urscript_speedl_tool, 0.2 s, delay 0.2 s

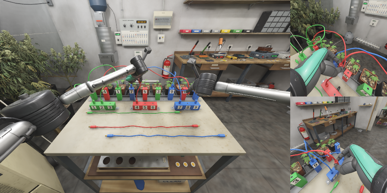R 248 286 458, -22 76 61, 91 -7 41, 2, tips 15 34 124, 16 58 125, 7 45 63, -10 43 56, -22 42 51. L -37 269 558, 34 78 52, 84 0 -55, 0, tips 15 -36 124, 16 -58 126, 6 -45 62, -10 -43 56, -22 -42 51. Base. Head 0 28. Camera 451, 0 58 81, 100 0 0

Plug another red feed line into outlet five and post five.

speedl(in_tool([-0.003, -0.001, 0.025, 0.00, 0.07, 0.11]), a=5) # right
rq_move(255) # right
set_thumb([0.000, 0.000, 0.000]) # right
set_index([0.000, 0.000, 0.000]) # right
set_middle([0.000, 0.000, 0.000]) # right
set_ring([0.000, 0.000, 0.000]) # right
set_little([0.000, 0.000, 0.000]) # right
speedl(in_tool([0.003, -0.007, 0.021, 0.00, 0.07, -0.05]), a=5) # left
rq_move(255) # left
set_thumb([-0.012, 0.055, 0.032]) # left
set_index([-0.015, -0.053, 0.032]) # left
set_middle([0.000, 0.000, 0.000]) # left
set_ring([0.000, 0.000, 0.000]) # left
set_little([0.000, 0.000, 0.000]) # left
set_base([0.000, 0.000, 0.00])
set_head([0.00, 0.00])
